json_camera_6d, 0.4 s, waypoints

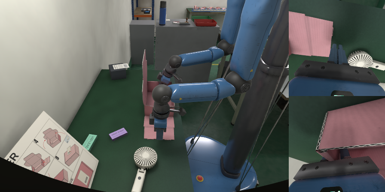R 88 -45 1179, -41 68 61, -10 63 -77, 22. L 68 178 804, 1 82 57, -10 57 -82, 6. Base. Camera 648, -1 -83 -56
{"right": {"position": [0.088, -0.045, 1.179], "rotation": [0.909, 0.373, 0.187, -0.100, 0.630, -0.770], "gripper": 0.022}, "left": {"position": [0.068, 0.178, 0.804], "rotation": [0.995, 0.050, -0.085, -0.098, 0.567, -0.818], "gripper": 0.006}, "base": [0.000, 0.000, 0.000]}

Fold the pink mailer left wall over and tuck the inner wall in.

{"right": {"position": [0.086, -0.038, 1.183], "rotation": [0.902, 0.388, 0.191, -0.112, 0.635, -0.764], "gripper": 0.022}, "left": {"position": [0.066, 0.181, 0.803], "rotation": [0.998, 0.033, -0.062, -0.070, 0.560, -0.826], "gripper": 0.010}, "base": [0.000, 0.000, 0.000]}
